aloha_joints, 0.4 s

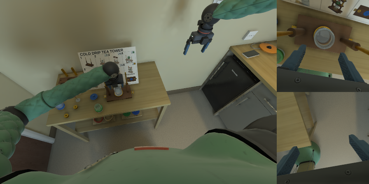R joints -40 122 18 114 104 -57 36, 662 -477 339, 0 0 -100, 0 -100 0, 110. L joints 47 34 -70 118 45 -96 73, 628 41 150, 19 0 -98, -1 -100 0, 72. Torso joints 801. Base. Camera 133 -18 807, 54 -10 -84, -19 -98 0
[0.814, 0.592, -1.227, 2.058, 0.777, -1.674, 1.274, 0.66, -0.694, 2.130, 0.311, 1.993, 1.812, -0.994, 0.632, 1.00, 0.801, 0.000, 0.000, 0.000]

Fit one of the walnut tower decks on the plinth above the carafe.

[0.770, 0.645, -1.261, 2.192, 0.742, -1.696, 1.336, 0.66, -0.694, 2.130, 0.312, 1.992, 1.813, -0.995, 0.630, 1.00, 0.800, 0.000, 0.000, 0.000]
